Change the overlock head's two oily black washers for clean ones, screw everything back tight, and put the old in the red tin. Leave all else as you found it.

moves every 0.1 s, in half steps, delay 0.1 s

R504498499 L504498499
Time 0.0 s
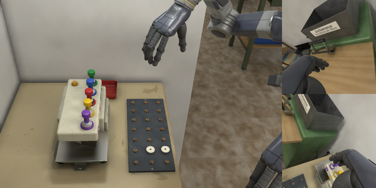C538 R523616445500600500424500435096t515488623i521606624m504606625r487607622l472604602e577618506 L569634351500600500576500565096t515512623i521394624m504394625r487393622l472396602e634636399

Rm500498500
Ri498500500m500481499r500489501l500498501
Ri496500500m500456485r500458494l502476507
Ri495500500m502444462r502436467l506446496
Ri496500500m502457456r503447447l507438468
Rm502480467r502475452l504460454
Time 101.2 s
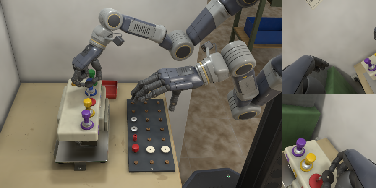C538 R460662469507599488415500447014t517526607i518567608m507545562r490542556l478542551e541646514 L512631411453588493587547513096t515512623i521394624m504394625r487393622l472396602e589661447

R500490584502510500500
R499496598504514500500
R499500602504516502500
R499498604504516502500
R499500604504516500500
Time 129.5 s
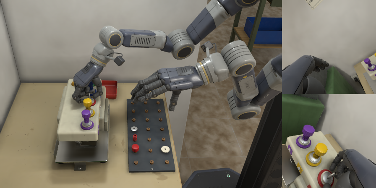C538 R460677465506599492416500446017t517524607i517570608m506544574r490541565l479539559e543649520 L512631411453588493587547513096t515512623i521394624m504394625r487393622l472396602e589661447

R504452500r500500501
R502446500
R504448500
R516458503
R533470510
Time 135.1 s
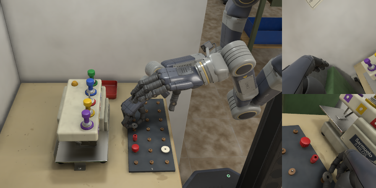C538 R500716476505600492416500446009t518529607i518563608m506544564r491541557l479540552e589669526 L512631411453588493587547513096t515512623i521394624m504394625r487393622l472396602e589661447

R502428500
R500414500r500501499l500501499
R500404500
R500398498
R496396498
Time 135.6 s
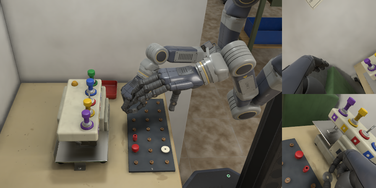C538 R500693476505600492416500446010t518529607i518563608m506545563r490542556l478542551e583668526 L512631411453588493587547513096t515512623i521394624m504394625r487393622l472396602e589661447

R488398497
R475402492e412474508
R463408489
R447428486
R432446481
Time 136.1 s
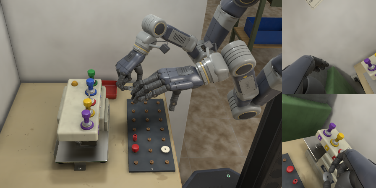C538 R494668474505600492416500446010t518529607i518563608m506545563r490542556l478542551e565663527 L512631411453588493587547513096t515512623i521394624m504394625r487393622l472396602e589661447

R418468478
R410486474
R412502476498500500500
R418512478
R435522483500500502500
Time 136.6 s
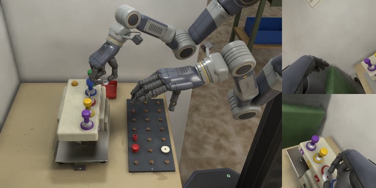C538 R469661467507599491416501445010t518529607i518563608m506545563r490542556l478542551e542648522 L512631411453588493587547513096t515512623i521394624m504394625r487393622l472396602e589661447

R455528487
R477528494
R492524499
R498514500
hold
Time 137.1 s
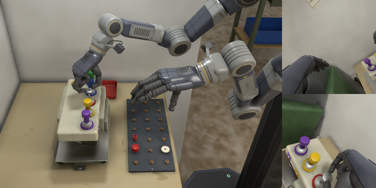C538 R460667465506599492416501445010t518529607i518563608m506545563r490542556l478542551e540646520 L512631411453588493587547513096t515512623i521394624m504394625r487393622l472396602e589661447

hold
R504504502
R504508504
R502508502
R502508500
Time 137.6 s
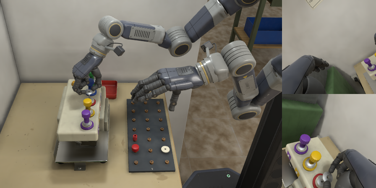C538 R460669465506599492416500445010t518529607i518563608m506545563r490542556l478542551e541646521 L512631411453588493587547513096t515512623i521394624m504394625r487393622l472396602e589661447

R504512500
R504516500
R502518502
R502518500
R502520500
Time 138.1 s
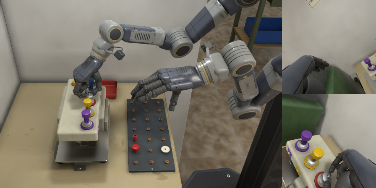C538 R460673465506599492416500445010t518529607i518563608m506545563r490542556l478542551e542647521 L512631411453588493587547513096t515512623i521394624m504394625r487393622l472396602e589661447

R502516500
R502510500
R502506500t500504498i501494498r500501500
Rt500501499i500498499r500501500
Rt500499500i500501500r500499500
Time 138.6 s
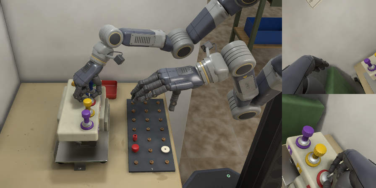C538 R459677465506599492416500445010t518529607i518563609m506545563r490542556l478542551e543648521 L512631411453588493587547513096t515512623i521394624m504394625r487393622l472396602e589661447

Rt500498500i500502500r500499500
Rt500496501i500504500
Rt499495500i499506500m500499503r500499502l500499501
Rt499497500m500499507r500499506l500499503
Rt499499499m500499509l501498506
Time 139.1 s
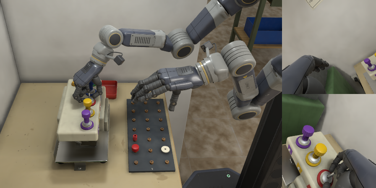C538 R459677465506599492416500445015t518525607i517567608m506545563r490542556l478541551e543649521 L512631411453588493587547513096t515512623i521394624m504394625r487393622l472396602e589661447

Ri500500499l500500504
Rm500500505r500500502l500499502
Rr500500502l500500502
Rm500500502
Rr500500502l500500503
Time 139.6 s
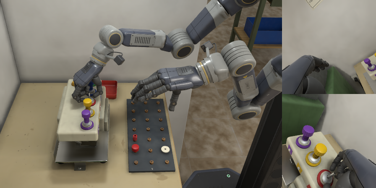C538 R460677465506599492416500445017t517524606i517569608m506543573r490541563l478540556e543649521 L512631411453588493587547513096t515512623i521394624m504394625r487393622l472396602e589661447

Rr500500502
R504490500
R504478500r500500502l501500501
R502462502
R500452502
R502448500t500503499i500497499m500500499r500500499
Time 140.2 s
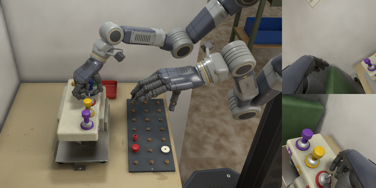C538 R460671465506599492416500445017t517524606i517569608m506543574r490541566l479539559e541647521 L512631411453588493587547513096t515512623i521394624m504394625r487393622l472396602e589661447

R506452500t500501500i500499500m500500501r500499500
R520460499t500503499i500498499m500500499r500500499
R538472497500502500500t500500501i500500501m500500501r500500501
R560484494500502502500
R576492493502502502500
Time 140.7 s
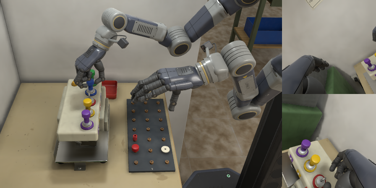C538 R465661465505599491416500446014t517526606i517568607m506543574r490540566l479539559e543648521 L512631411453588493587547513096t515512623i521394624m504394625r487393622l472396602e589661447

R590498494
R598504491504502502500
R594518491
R586536492504502500500e559538512
R570560493504502500500
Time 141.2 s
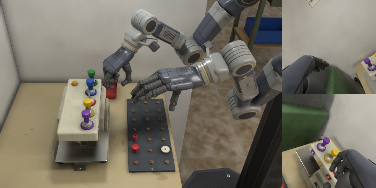C538 R487662463503600493415499448014t517526607i517568608m506543574r490540566l479540559e554658522 L512631411453588493587547513096t515512623i521394624m504394625r487393622l472396602e589661447

R552580496504502502500
R538592497504502502500
R524598496502502502500
R514602497502502502500
R506602500504502502500
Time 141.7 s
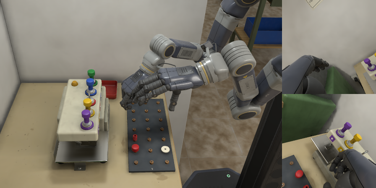C538 R501688462501600497413500450014t517526607i517568608m506543574r490540567l479540559e577667525 L512631411453588493587547513096t515512623i521394624m504394625r487393622l472396602e589661447

R502594500504502502500
R502586500502502502500
R504572502
R504556502500502502500
R502540500
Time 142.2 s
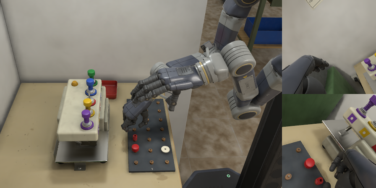C538 R501710462501600499413500451014t517526607i517568608m506543574r490540567l479540559e583668525 L512631411453588493587547513096t515512623i521394624m504394625r487393622l472396602e589661447

R500526500500500502500
R500512500
hold
hold
R502502500
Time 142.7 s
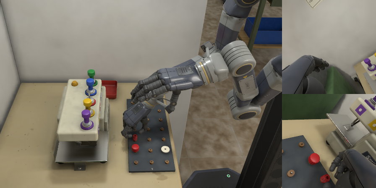C538 R501717462500600500413499452014t517526607i517568608m506543574r490540567l479540559e584668525 L512631411453588493587547513096t515512623i521394624m504394625r487393622l472396602e589661447

R502508500502500500500
R502512500
R500512500
R500510502
R502506500
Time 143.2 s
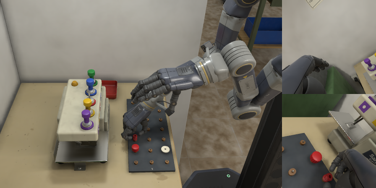C538 R501720462500600500413500451014t517526607i517568608m506543574r490540567l479540559e584668525 L512631411453588493587547513096t515512623i521394624m504394625r487393622l472396602e589661447

R502504500
hold
hold
Rt501504500i501495500
Rt501505500
Ri501495500
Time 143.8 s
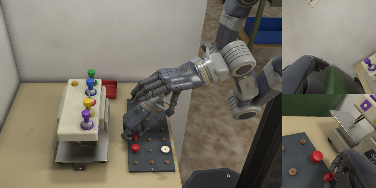C538 R501720462500600500413500452010t517528607i518564608m506543574r490540567l479540559e584668525 L512631411453588493587547513096t515512623i521394624m504394625r487393622l472396602e589661447

Ri500495500
Rt500502500i500495500
Ri500495500
hold
Rt500500498i500498498m500500499r500500499
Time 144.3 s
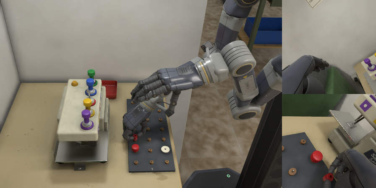C538 R501720462500600500413500452005t518531607i518559609m506543574r490540567l479540559e584668525 L512631411453588493587547513096t515512623i521394624m504394625r487393622l472396602e589661447

Rt500503497i501496497m500500497r500500497l500500498
Rt500506497i501495497
Rt501505498m500500497r500500497l501500497
Rt500505498i501493497m500500497r500500497
Rm500500497l501500498
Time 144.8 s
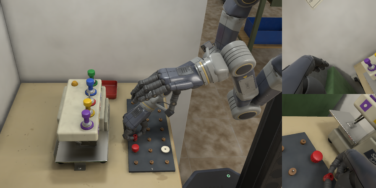C538 R501720462500600500413500452004t518532606i518559608m506544571r491540563l479540557e584668525 L512631411453588493587547513096t515512623i521394624m504394625r487393622l472396602e589661447

Rt500505498m500500497r500500497l500500498
Rm500500497l500500498
R502498502m500500497r499500497l500500498
R502490502
R502480500m500500497r500501497l500501498
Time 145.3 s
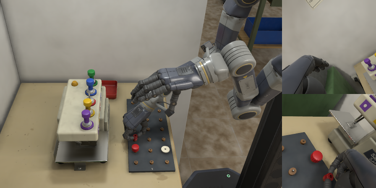C538 R501720462500600500413500452003t518533606i518559608m506544566r490540559l479540554e584668525 L512631411453588493587547513096t515512623i521394624m504394625r487393622l472396602e589661447

R502472500
R502464500
R502454500m500501498r499501499l500501499
R500444500
R500428500
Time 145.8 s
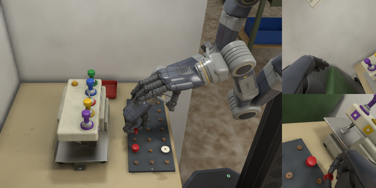C538 R501710462500600500412500452004t518533606i518559608m507544563r490541557l479541552e583668525 L512631411453588493587547513096t515512623i521394624m504394625r487393622l472396602e589661447

R502414500r500501499l500501499
R502404500
R500398500
R496396500500500498500e440484496
R488398501
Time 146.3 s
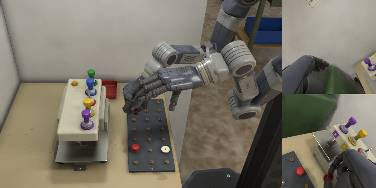C538 R501685462499600500413500452004t518533606i518559608m507545562r490542556l478542551e576667524 L512631411453588493587547513096t515512623i521394624m504394625r487393622l472396602e589661447

R474404502
R462410503
R444426506
R430446507
R416470508
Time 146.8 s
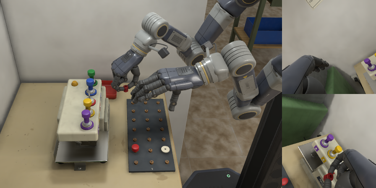C538 R489661463500600500412500452004t518533606i518559608m507545562r490542556l478542551e556658521 L512631411453588493587547513096t515512623i521394624m504394625r487393622l472396602e589661447

R408488507
R408502509
R416512508
R434522507
R454528505
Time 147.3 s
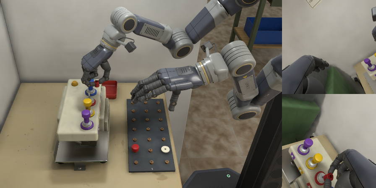C538 R465660465501600500413501452004t518533606i518559608m507545562r490542556l478542551e542647519 L512631411453588493587547513096t515512623i521394624m504394625r487393622l472396602e589661447

R474526504
R490520501
R500512500
hold
hold
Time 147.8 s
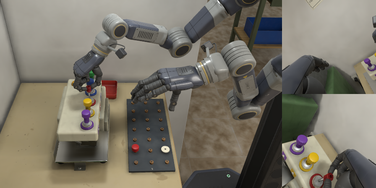C538 R460666465500600500413500452004t518533606i518559608m507545562r490542556l478542551e540646519 L512631411453588493587547513096t515512623i521394624m504394625r487393622l472396602e589661447

hold
R502504500
R502508498500500502500
R502508498
R502508498
R502516500
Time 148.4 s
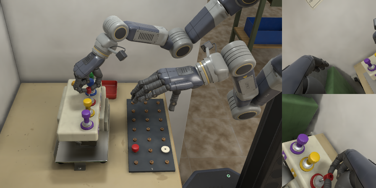C538 R459667465500600500412500452004t518533606i518559608m507545562r490542556l478542551e541647519 L512631411453588493587547513096t515512623i521394624m504394625r487393622l472396602e589661447

R504522500
R504524502
R502522500t500504498i502492495r500501500
R502514500
R502508500t500503499i501494497
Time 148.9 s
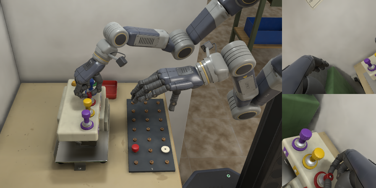C538 R460674465500600500413500452004t518533606i518559608m507545562r490543556l478542551e543649519 L512631411453588493587547513096t515512623i521394624m504394625r487393622l472396602e589661447

Rt500501499i500498499
Rt500499500i499501500r500499500
Rt500498500i500502500
Rt500496501i500504500
Rt500495501i500504500
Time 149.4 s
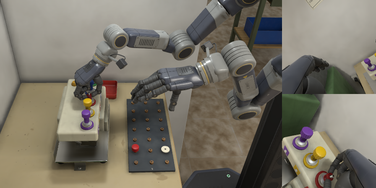C538 R460675465500600500413500452006t518532607i518560608m507545562r490542556l478542551e543649519 L512631411453588493587547513096t515512623i521394624m504394625r487393622l472396602e589661447

Rt499494500i499508500m500499505r500499504l500498503
Rt499497499i499505499m500499506l501497505
Rm500500506r500499507l500499503
Rm500500506r500499505l501499505
Rm500500506r500499504
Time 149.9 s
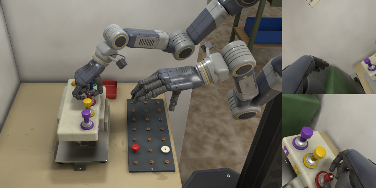C538 R459675465500600500412500452015t517525606i517568608m507544568r490541560l478540555e543649519 L512631411453588493587547513096t515512623i521394624m504394625r487393622l472396602e589661447

Rr500500502l501499504
Rr500500502l500500502
hold
Rl500500501
R502496500t499496500i499504500
R502488500
